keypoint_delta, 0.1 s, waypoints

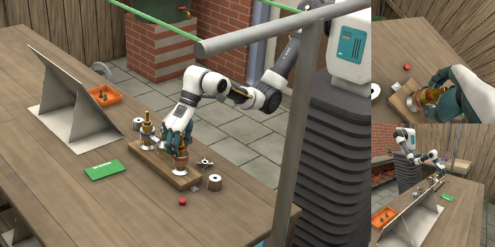R 2 829 1247, 1 100 0, -60 1 -80, 40, tips 13 19 124, 24 74 126, 6 74 125, -10 41 62, -22 40 56. Base. Camera 949, 1 51 86, 100 -2 0

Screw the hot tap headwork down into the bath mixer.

R500501500486500480515500520t502512500i500487500m500488500r500499504l501499504 B500500500
